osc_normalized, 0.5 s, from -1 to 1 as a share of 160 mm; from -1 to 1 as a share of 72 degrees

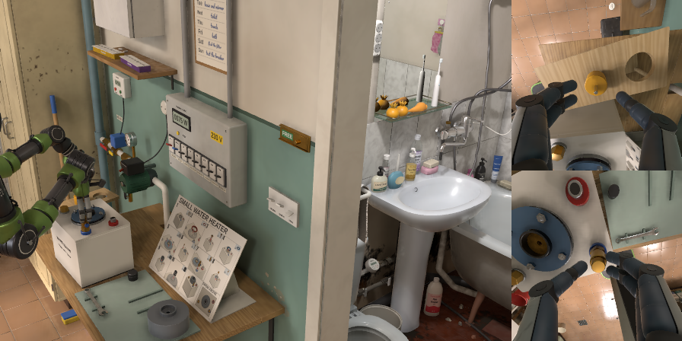R 485 7 269, 0 0 -100, -37 -93 0, 26, tips 0 -22 146, 12 21 147, -12 21 147. L 649 322 227, 0 0 -100, 92 -40 0, 56, tips 0 37 145, 12 -36 147, -12 -36 146. Base. Camera -408 -1610 1207, 68 62 -40, 67 -74 1

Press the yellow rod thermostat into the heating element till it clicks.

[0.007, -0.178, 0.214, 0.039, -0.076, -0.048, -0.08, 0.000, -0.133, 0.000, 0.000, 0.133, 0.001, 0.000, 0.133, 0.000, 0.000, 0.000, 0.000, 0.000, 0.000, 0.000, 0.11, 0.000, 0.000, 0.000, 0.000, 0.000, 0.000, 0.000, 0.000, 0.000, 0.000, 0.000, 0.000]
